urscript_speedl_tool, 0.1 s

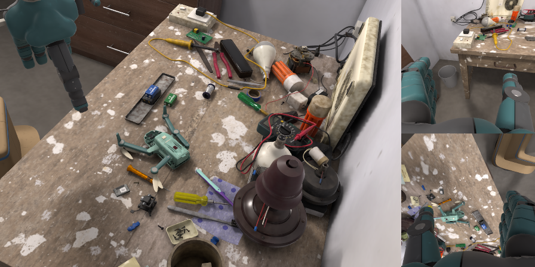R -240 500 607, 8 100 2, -57 3 82, 156, tips 0 -96 181, 43 93 184, 14 93 184, -14 93 184, -43 93 184. L -311 691 1391, 92 36 -15, -18 4 -98, 156, tips 0 97 180, 43 -93 183, 14 -93 183, -14 -93 183, -43 -93 183. Camera 1527, 8 73 68, 99 -11 0

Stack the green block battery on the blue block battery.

speedl(in_tool([-0.040, -0.050, 0.040, 0.11, -0.10, -0.14]), a=5) # right
rq_move(0) # right
set_thumb([0.000, 0.000, 0.000]) # right
set_index([0.000, 0.000, 0.000]) # right
set_middle([0.000, 0.000, 0.000]) # right
set_ring([0.000, 0.000, 0.000]) # right
set_little([0.000, 0.000, 0.000]) # right
speedl(in_tool([0.000, 0.000, 0.000, 0.00, 0.00, 0.00]), a=5) # left
rq_move(0) # left
set_thumb([0.000, 0.000, 0.000]) # left
set_index([0.000, 0.000, 0.000]) # left
set_middle([0.000, 0.000, 0.000]) # left
set_ring([0.000, 0.000, 0.000]) # left
set_little([0.000, 0.000, 0.000]) # left
